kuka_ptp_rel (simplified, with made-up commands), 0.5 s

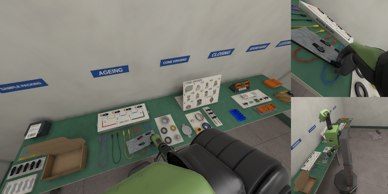R joints -33 5 97 -16 6, 289 -190 23, 18 -1 -98, 98 -1 18, 25, tips 15 26 124, 24 67 125, 6 67 125, -10 40 66. Torso joints 907. Base. Camera 119 -34 857, 57 -28 -77, -44 -90 0

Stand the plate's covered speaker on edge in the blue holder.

PTP_REL {A1 -2.32, A2 0.53, A3 -4.67, A4 14.89, A5 1.79}
GRIP(25.5)
